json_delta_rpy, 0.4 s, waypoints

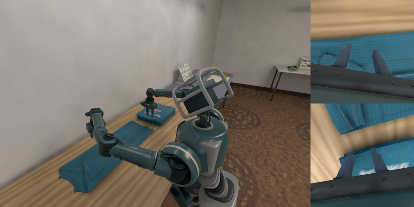R 550 -271 875, 0 0 -100, 100 0 0, 41. L 679 178 886, 33 -9 -94, -25 -97 0, 50. Base. Camera -136 662 1530, 51 -75 -43, -82 -57 1

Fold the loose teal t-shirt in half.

{"right": {"position": {"x": -0.3, "y": 0.1, "z": 0.2}, "rotation": {"roll": 0.0, "pitch": 0.1, "yaw": 0.0}}, "left": {"position": {"x": -0.3, "y": 0.0, "z": 0.5}}, "base": {"forward": 1.6, "left": -9.3, "turn_left": -1.2}}
